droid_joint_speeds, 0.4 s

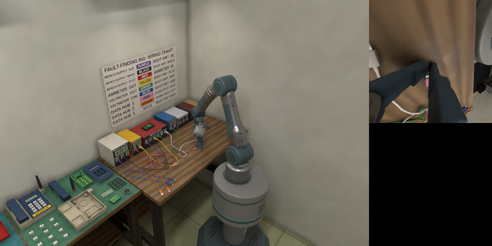R joints 17 19 125 11 57 -73, 365 -61 11, -28 26 -92, -69 62 38, 7. Torso joints 23. Base. Camera -512 1146 1087, 56 -66 -51, -77 -64 -1

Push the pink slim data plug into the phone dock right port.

[0.02, 0.12, -0.21, -0.38, 0.12, -0.64, 0.91, 0.000, 0.000, 0.000, 0.000]
